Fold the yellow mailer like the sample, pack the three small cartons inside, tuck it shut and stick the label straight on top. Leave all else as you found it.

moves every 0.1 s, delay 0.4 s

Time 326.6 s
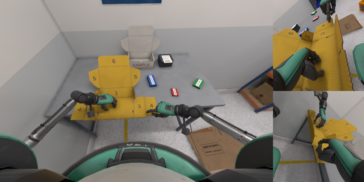C553 R530640299477597510412475541000t533578595i528610622m505540564r490538559l478538555e614572227 L456639318501600500415501448031t515476625i521431626m504430626r488429621l472427609e393589234 E500552

R483491526
R490489532500497499500
R492489535501493502500 Li500492501
R489490535501491504500
R483492533501490505500i500501499 Lt500501499
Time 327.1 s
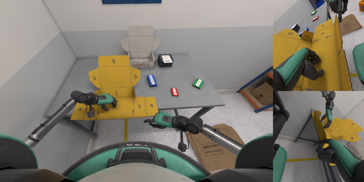C553 R524641291483598508413481545000t533578595i529610622m505540564r490538559l478538555e611575221 L456639318501600500415501448030t515476625i521430625m504430625r488429621l472427609e393589235 E500552

R476493528502488505500i500502499
R470496522502487506500i500503499
R467499515501486505500
R467502508501486504500i500503499 Lt500500501i501491502
R468504501501486502500i500503499
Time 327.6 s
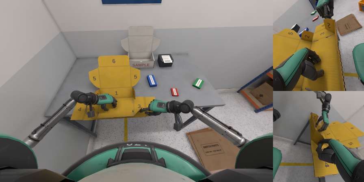C553 R516636309476597507408475530000t533578595i529608622m505540564r490538559l478538555e603586237 L456639317501600500415501448031t515476624i521430625m504430625r488429621l472427609e393589234 E500552

R471507494500487501500 Lm500500501
R477507491500490500500i500503499
R488504494500495500500
R498498507
R503490527 Lm499500500
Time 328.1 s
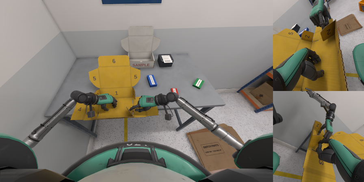C553 R501637312470595503405470508000t533578595i528610621m505540564r490538559l478538555e593592248 L456639317501600500415501448031t515476624i521430625m504431625r488429621l472427609e393589234 E500552

R506483533500503502500i501500500 Li500492501
R511480521500509504500i501499500
R515481504501514506500 Lm500499500
R516484492502516507500i500499500
R515485487502516507500
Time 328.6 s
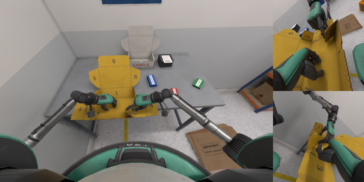C553 R498635317469595501405469503000t533578595i528612621m505540564r490538559l478538555e588593255 L456639317501600500415501448031t515476625i521430625m504431625r488429621l472427609e393589234 E500551

R513486485502516507500
R512485486501515507500 Lt500501500m500499501
R512486486501515507500e514490462
R509488489501513506500e510492469 Li500493502
R504494494e505496483
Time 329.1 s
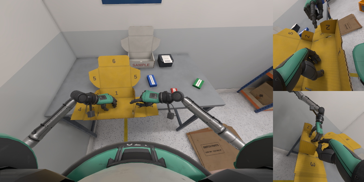C553 R504626315460591512412459524000t533578595i529610621m505540564r490538559l478538555e596591244 L456639318501600500415501448031t515476625i521429625m504430625r488429621l472427609e393589235 E500552

hold
R500500503500500500500
Lm501499500
hold
Lm501498500
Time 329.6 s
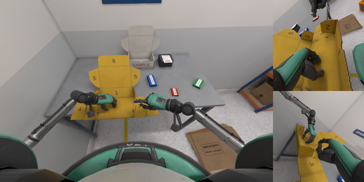C553 R509620310455587522423450540000t533578595i529610621m505540564r490538559l478538555e603586228 L456639318501600500415501448031t515476624i521430626m504430625r488429621l472427609e393589235 E500552

hold
Lm499500500
Lm499501500
Li500493501
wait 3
R499500501
hold
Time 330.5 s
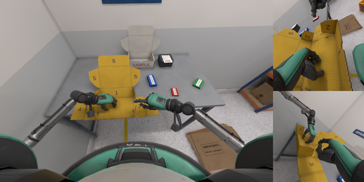C553 R509620310455587522423450539000t533578595i529610621m505540564r490538559l478538555e603586228 L456639317501600500415501448031t515477624i521430625m504430625r488429621l472427609e393589234 E500552

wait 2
Rt500499501 Lt500499500
Rt499486514i498499501m500498510r500499503l500499500
Rt495461528i495497503m500508538r500498525l502495511 Lm501500500
Rt488427528i493496503m499536556r498521554l500503537
Rt487433515m502559546r495560557l496536552
Rt487450500m501555522r498565534l489567534
Rt492474496m497533504r500546507l495558510
Rm498515499r501520498l500530494 Li499493501m499500500
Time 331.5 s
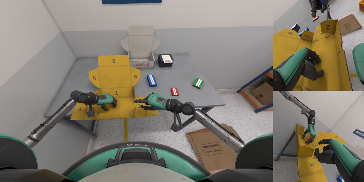C553 R509620310455587522423450539007t530553617i525609623m502541591r490534576l480533562e603587228 L456639317501600500415501448031t515476625i521430625m504430625r488429621l472427609e393589234 E500552

Rr500508498l501511494
hold
R506505495501502501500t500509501i499495501m500494500r500496500l501495502
R518516482504507505500i499489501m500488500r500489500l500495503 Li500494501
R528526471505511508500t500508501i500487501m500487501r500488500l500496502e505481444
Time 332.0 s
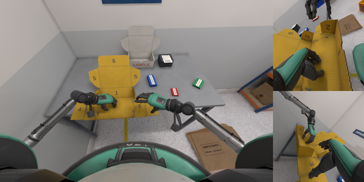C553 R509620310455587522423450539096t515488623i522606624m504605625r487605622l471598606e603587228 L456639317501600500415501448031t515476624i521430625m504430625r488429621l472427609e393589234 E500552

R533530467506513508500t500506500i500495500m500494500r500496500e480492425 Lm500500501
R534531467506514508500m500499500r500496500 Li500494502
R535532467506514508500t500516501i500493501m500497500
R533535469506514508500t500503500i500499500m500499500
R527541474507513508500t500498500i500499500m500498500
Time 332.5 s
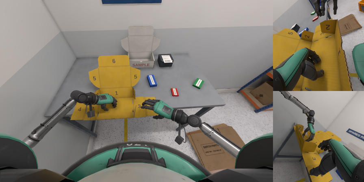C553 R516627302452582531431442544082t515497624i521594625m504594625r487595622l473594607e605582216 L456639317501600499415500448031t515476624i521430625m504430625r488429621l472427609e393589234 E500552

R518547482506511507500e448514489 Li501494501
R507551495505509506500e466522510
R497545511504506504500e478526523 Lt500501500
R490528528502503502500e487525529
R489511534e494518525
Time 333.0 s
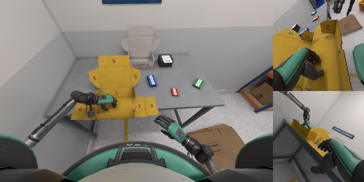C553 R532644287451570552452428551073t515504625i521592626m504592625r487593622l473594607e576583184 L456639318501600500415501448031t515476624i521430626m504430625r488429621l472427609e393589235 E500552

R493503522e499509514
R498501508500501499500e500503503
hold
Lm500498501
R500495501499499500500
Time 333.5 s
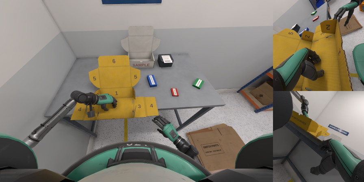C553 R530659296451564559459423550075t515502625i521592626m504591625r487593622l473594607e564595193 L456639317501600500415501448031t515476624i521430625m504431625r488429621l472427609e393589234 E500552

R501481501499498500500
R502468503499496500500
R503462506500493500500
R502462511500490500500e534491505 Li500494501
R499464516500487500500m500501500e539494516
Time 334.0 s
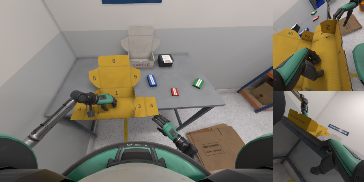C553 R530658297451565558459424550075t515502625i521592626m504591625r487593622l473594607e565595194 L456639317501600500415501448031t515476624i521430625m504431625r488429621l472427609e393589234 E500552

R496465521500485501500e539498526 Lm499498500
R492467523500483501500m499503500e536500534
R488470522500482501500e532502539
R485474520501482501500
R483479518501481502500 Li500494502
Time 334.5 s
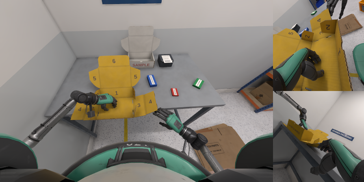C553 R530639301443565550451424543074t515502625i521592626m504590625r487592622l473594607e579591194 L456639318501600500415501448031t515476624i521430625m504430625r488429621l472427609e393589235 E500552

R481482517501481503500 Lm500499501
R480485517501482503500i500501499 Lm501499501
R479488516500482503500i500502499m500499500
R477490515500482503500
R473491515500482503500i500503500
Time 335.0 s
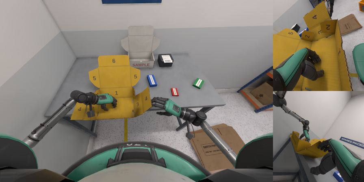C553 R522625310427562527442422522075t515502625i521590626m503593625r487592622l473594607e594593218 L456638317501600500415501448032t515477624i521430625m503429625r488429621l472427609e393589234 E500552

R469491515500483502500i500503500
R465493514500486501500
R463497512500490500500e480502534 Lm500500501
R463503508500495496500
R467507506500499491500
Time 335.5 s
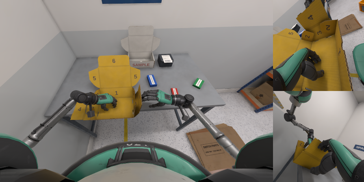C553 R511619316419558505442419504075t515502625i521591625m504592625r487592622l473594607e590596237 L456638317501600500415501448032t515477624i521430626m504429625r488429621l472427609e393589234 E500552

R476510504501500486500 Li499493501
R484511504501500484500i500499500 Lm499500500
R489512503501501484500
R491512503501501485500i500498501
R493512504501500485500 Lm501500500
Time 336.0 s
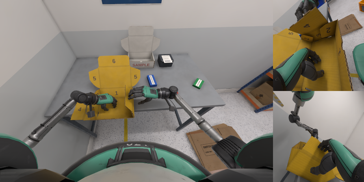C553 R494620320423564495436423497076t515502625i521594625m504592625r487592622l473594607e581598252 L456639318501600500415501448031t515477624i521431626m504430626r488429621l472427609e393589234 E500552

R496511505501500486500i500499500m500496500 Li500493501
R498507504m500495501 Lm501501500
R500505503500501496500m500493501 Lt500499500i501493501
hold
Ri500497500m499491500
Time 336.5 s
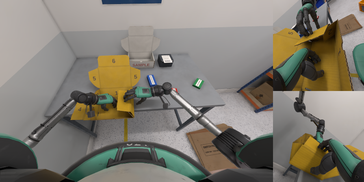C553 R490626321443582496418443495077t515502625i521593626m504595625r487592622l473594607e582595258 L456639318501600500415501448032t515477624i520430625m504429625r488429621l472427609e393589235 E500552

R500504502m499490500
Rm499490500 Lm499501500
Ri499497501m499490500
Rm499489500 Li500494501
hold
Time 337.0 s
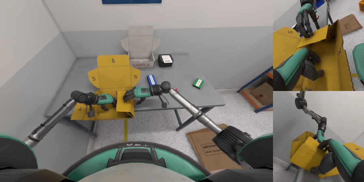C553 R490626321446584497416446495077t515502625i521593625m505596625r487592622l473594607e583594260 L456639318501600500415501448031t515476624i521430625m505429625r488429621l472427609e393589235 E500552

Rm500489500
Rm500489500 Lt500501500
R503501502499500501500i500498500 Li501495502m500501501
R508495501498500508500m500489500
R513488499498500515500i500499500
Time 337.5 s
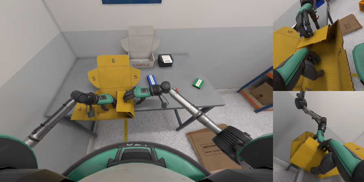C553 R489626321446584497416446495076t515502625i521592626m504594625r487592622l473594607e583594260 L456639318501600500415501448031t515476624i521429625m504430625r488429621l472427609e393589235 E500552

R518484498498500518500i500501500
R524484498499500516500i500502500m500498500 Li500494501m500499500
R533487499499500512500m500504500e513498486 Lm500498500
R540493498499501508500m500508500e518495486
R543502495499501503500m500507500e520493484
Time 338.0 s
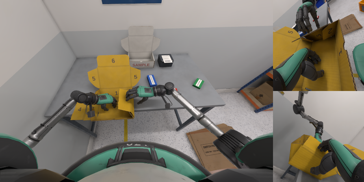C553 R493623320435576496424435496070t515502625i521590626m504584625r487592622l473594607e583595257 L456639317501600500415501448030t515477624i521431626m504432625r488429621l472427609e393589234 E500552

R543509492500502500500m500505500e520492482
R542512491500502498500 Lm500498501
R535511484500504497500 L497503499t500505500i500489501m500493501r500496500l500496500
R520507468499507496500 L495482501m500492501e497498504
R506502454499511495500 L493460507i499490500e493494510
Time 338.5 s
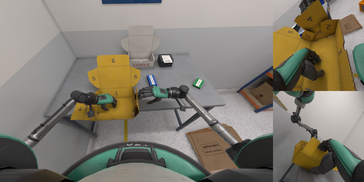C553 R511619318425566496434425498074t515502625i521592626m504590625r487592622l473594607e590594249 L456639317501600500415501448031t515476624i521430625m504431625r488429621l472427609e393589234 E500552

R499498446499513495500 L489446512t500501500i500501499m500499499e491489517
R497498445500513495500 L484450514501503501500i500505499m500502499e490487519
R493503447500512496500 L480464513502510501500i500506500
R485511455499509497500 L479479511503517501500
R473521469499506498500 L480490509503520500500
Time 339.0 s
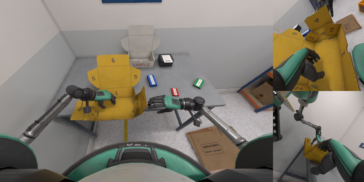C553 R523622303429570506430429507075t515502625i521592626m504592625r487592622l473594607e602588230 L454628318500600498415499448044t515481624i521419626m504423626r487426622l472423609e392587235 E500552

R464528481 L481496506503520500500
R460532487e479522502 L482499505504519501500
R461529490 L483500504504519501500
R462523492 L483500504504519500500
R463516495 L483502505504519500500t500496500i500504500m500504500r500504500l500504500
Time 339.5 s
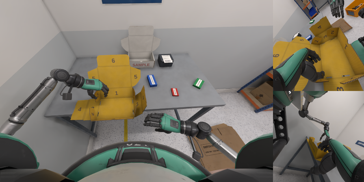C553 R515628282436575517428433519075t515502625i521592626m504592625r487592622l473594607e604578205 L444615325499600504405500469040t515481624i521426626m504425625r487425622l472423609e387581243 E500552

R465509497 L483507506504519501500t500492499i500505499m500502500
R467503500 L487515506503515501500t500499500i500502500r500501500l500501500
R468501501 L492522506501509501500t500497500i500503500m500501500r500501500l500501500
R468500501 L497527506t501483496i500510498m500505499
R468501500 L499528505t500500501i500501500m500501500
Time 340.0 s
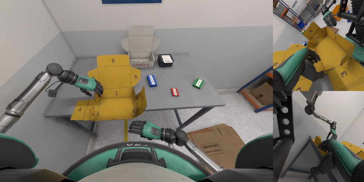C553 R493640278435574517428433519075t515502625i521592626m504592625r487592622l473594607e591591208 L434616328501599513400500506034t515477624i521429625m504428625r487428622l472426609e386578249 E500552

R473500500 L500524504t500505501i500497501m500501501
R485500500 L500513502i500494501m500499501
L500504501
Lt500501500
Lt500495500i500505500m500505500r500504500l501505500
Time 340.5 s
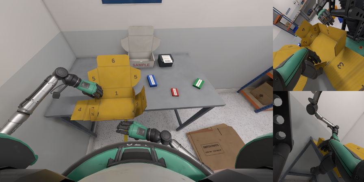C553 R478640278435574517428433519075t515502625i521592626m504592625r487592622l473594607e584596211 L432628330501599513401499514023t515470624i521434625m504430625r488429621l472427609e389580251 E500552

Lt500494500m500506500r500505500
Li500505500m500506500r500505500l500505500
Lt500495500i500505500m500506500r500505500l500505500
Lt500496500i500505500m500506500r500505500l500505500
Lt500496500i500505500m500506500r500505500l500506500
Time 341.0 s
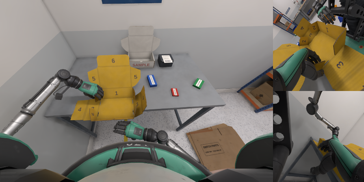C553 R476640278435574517428433519075t515502625i521592626m504592625r487592622l473594607e582598212 L432630331501599514401499514024t515473625i521434625m504434626r488433622l473431609e390581251 E500552

Lt500495500i500506500m500506500r500505500l500505500
Lt500495500i500506500m500506500r500505500l500506500
Lt500495500i500506500m500506500r500505500l500506500
Lt500495500i500506500r500505500l500506500
Lm500502499r500505500
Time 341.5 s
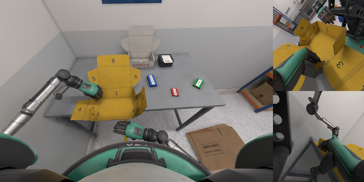C553 R476640278435574517428433519075t515502625i521592626m504592625r487592622l473594607e582598212 L432630331501599514401499514011t515467625i521441626m504442626r488440622l472438609e390581251 E500552

Lt501486495i499507497m500505497r500508500l500506500
Lt503470485i499515492m501509495
Lt506458473i498523486m501513492r501506497
Lr502508496
Lt505460475i496526486m502513493
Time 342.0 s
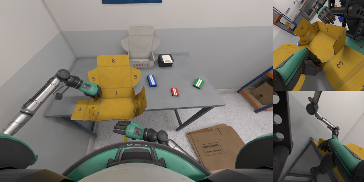C553 R476641278435574517428433519075t515502625i521592626m504592625r487592622l473594607e582598212 L432630331501599514401499514000t515463625i521447626m504447626r487448622l472447610e390581251 E500552

Lt504462476i497528486r501504498
R500499499 L500499499i497528485
R500499498
hold
L500499500
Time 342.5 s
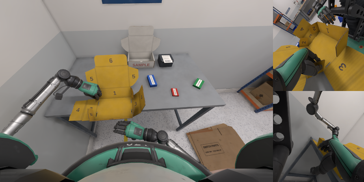C553 R476641278435574517428433519075t515502625i521592626m504592625r487592622l473594607e582598212 L432630331501599513401499514000t517458623i521445626m502450624r488453621l472451610e390581251 E500552

hold
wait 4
L499503494506498498500t502462476i497529484
L498507489511495497500
L498510485513495497500
L498512486512496498500
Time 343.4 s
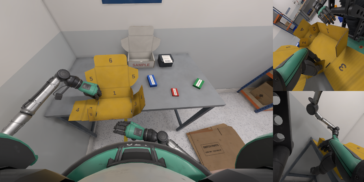C553 R476640278435574517428433519075t515502625i521592626m504592625r487592622l473594607e583598212 L432630331501599513401499514000t517458623i521446626m502450625r488453621l472451610e390581251 E500552

L498514488511496499500
R499500502 L497516490509497500500
R497498508 L497519494505498500500
R495496514 L498520497t502463477m504514493
R494495517 L498515500499499500500
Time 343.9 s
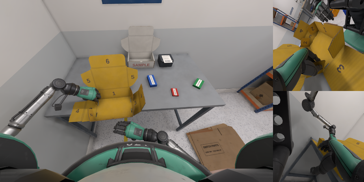C553 R476640278435574517428433519075t515502625i521592626m504592625r487592622l473594607e582598212 L432632327504595530400501508000t516458623i521446626m502450625r488452621l472451610e386581238 E500552

R494495518 L498509500500500500500t505462476i498526487m503512494
R494495518 L498509499506500500500
R494495517 L499509498513500499500
R496497511 L499509497517500499500
Rl499500500 L499508497518500499500
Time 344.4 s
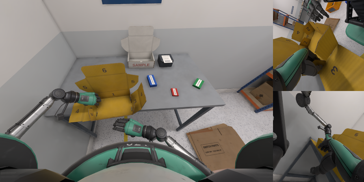C553 R474639283435574517428433519075t515502625i521592626m504592625r487592622l473594607e581600217 L431637325503591540400501505000t516458623i521446626m502449625r488452621l472451610e386582230 E500552

L499507497519499500500
L499507498518499500500
Rl499500500 L499506499512500500500i498526486m497515491r501506497
L499506500505500500500m496514491l501502499
Rl500499500
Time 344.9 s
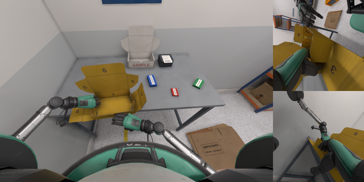C553 R473637288435574517428433519075t515502625i521592626m504592625r487592622l473593608e579601221 L431637325504580560400501505000t517457623i521446626m509448626r488451622l472451610e389583220 E500552

Rl500501500
Rl500501500
L500507500
R499500501
hold
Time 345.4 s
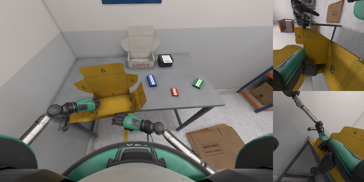C553 R473637288435574517428433519075t515502625i521592626m504592625r487592622l472593608e579601221 L431636324504569572400501504000t518457623i522446626m509448626r488451622l472451609e392585213 E500552

hold
R499500501
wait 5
R485502496 Lt503462476m496513493
R469503491500499500500
R458503490500498500500
R457501493500498500500
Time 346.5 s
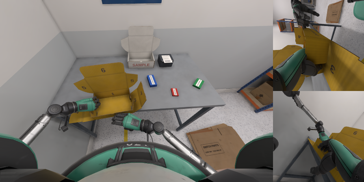C553 R472637288435574517428433519075t515502625i521592626m504592625r487592622l472594608e579601221 L431636324503570572400501504000t518457623i522446626m509448626r488451622l472452609e392584213 E500552

R464499499 Li497527486m504513492
R475498504500499500500
R487498508
R495498511
R498498509 Lt503462476l499500500
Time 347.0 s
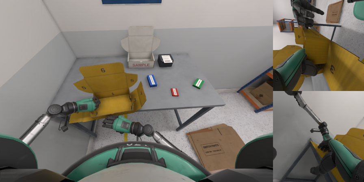C553 R458638285435574515428433518075t515502625i521592626m504592625r487592622l472594608e570604223 L431636324503570572400501504000t517457623i521445626m501449626r488451622l472452609e392584213 E500552

Rl497502499 Ll501501500
Rl496502499
Rl495503499
hold
Lt502462476i497528485m503514492l500500499
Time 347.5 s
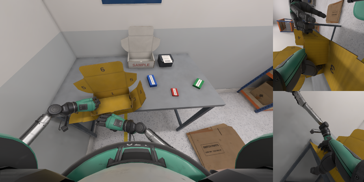C553 R451637287435574515428433517075t515502625i521592626m504592625r487592622l475592608e564606227 L431637324503570572400501504000t517457623i522445626m502449626r488451621l472452609e392585213 E500552

Rl495505498
hold
Rl494506498 Ll499500500
hold
Rl494507497 Lm503514491l501500500
hold
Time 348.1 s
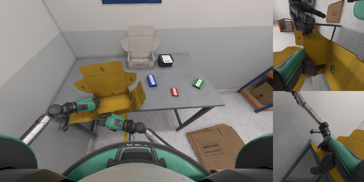C553 R451637287434574515428433517075t515502625i521592626m504592625r487592622l474591609e564606227 L431637324503570572400501504000t517457623i521445626m502449626r488452621l472452608e392585213 E500552

hold
L500504500505500500500t500464478i498527486m501512493r500504498
R503498502 L500502501507500500500t498471484i498523489m501509495r500502499
R521495498l495506497 L500500502508500500500t496478490i499519492m501507496
R541491495500499500500 L500499503509501500500t495484493i499515494m501506497r500501500l500499501
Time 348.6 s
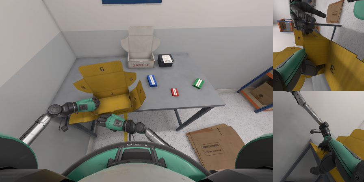C553 R451638287435574515428433517075t515502625i521592626m504592625r487592622l473593608e564606227 L431637325503569572400501504000t517457623i521445626m504449626r488452621l473452608e392585213 E500552

R553491499500497501500l497504498 Lt495488495i501513495m500505497r500501500
R554492508500495501500l502500500 Lt496490496i503511497r500501500
R553493514499494501500l503499500 Lt496491497i501510497m501504498
R553492516499494502500 Lt497492497l500501500
R553492515500494502500l501499500 Lt497493497
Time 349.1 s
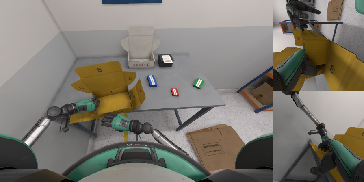C553 R462635286434574515428433516075t515502625i521592626m504592625r487592622l469595607e571604224 L430635325504563578400501504000t516457623i518445626m504448626r487451622l473451609e395586211 E500552

R554492515500494502500 L499503501t497493498i500508497m500504498
R554493515500494501500 Lt497493498m500503498l501500499
R554493515500495501500
R553492515500495502500 Li500506498
R553492516500494502500 Lt498493498l500499500
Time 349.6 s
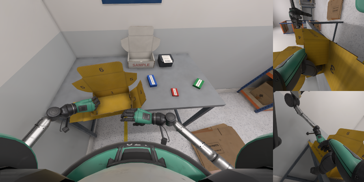C553 R489631292431572508428431509075t515502625i521592626m504592625r487592622l472594607e588597225 L430635325504562578400501504000t516459623i520445626m505448626r487451622l472451610e395586210 E500552

R552493519500494502500e515489515
R547493524500494501500 Lm500503499
R528494536500495502500
R508496547500495502500
R491498553499496502500 Lt499492497l500499500
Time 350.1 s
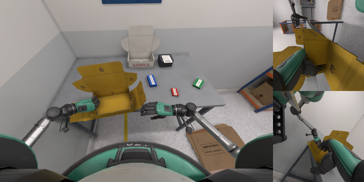C553 R516627299429570502430429502075t515502625i521592626m504592625r487592622l472593607e597591227 L430635325504562579400501504000t516460624i521446626m504448626r487451622l473451609e395586210 E500552

R484499553499497501500
R476496543500496502500
R470493532500494503500
R465490519500493504500
R463489509499493505500 L500503500501500500500
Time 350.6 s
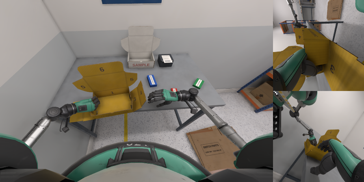C553 R523625320426567495433426497075t515502625i521592626m504592625r487592622l472593607e594592246 L430635325504562579400501504000t516460624i521446626m504448626r487451622l473450609e395586210 E500552

R461488504499492505500e477498521 L501505499497500500500
R463489503500493505500e478497520 L501507498494500500500
R476493503500496503500
R491497501i501500499
L502504498500500500500
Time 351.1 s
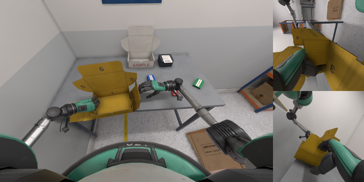C553 R507621331423562485439421490075t515502625i521592626m504592625r487592622l472593607e579593265 L430635325503562578400501504000t516461624i521446626m504448626r487451622l473449609e395586210 E500552

R501500499500500500500m501501500
Ri500501500
hold
hold
hold
